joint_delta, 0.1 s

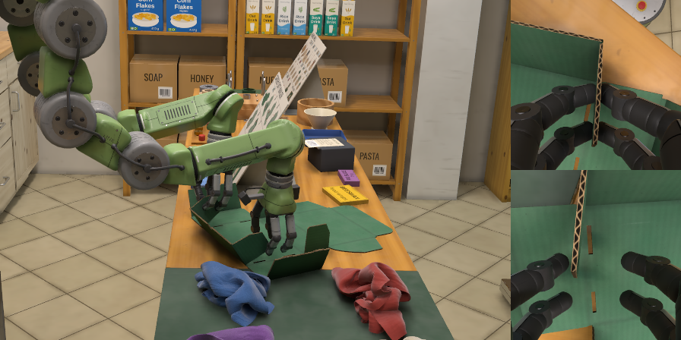R joints 5 -6 48 57 146 124 44, 506 -194 889, 1 16 -99, 2 99 16, 42, tips 18 -29 147, 18 29 147, -18 29 147, -18 -29 146. L joints -17 11 19 74 130 149 60, 464 38 897, -19 -12 -97, -19 98 -9, 0, tips 19 7 145, 18 -5 144, -18 -7 145, -18 5 145. Torso joints 803. Base. Camera -272 -1541 1592, 45 83 -33, 88 -47 3

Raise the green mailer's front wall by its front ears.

R500505498495500501499501t500500499i500501500m500501500r500500500 L487524463486515446556500t500471481i500539472m500540470r500461470 T499 B500500500
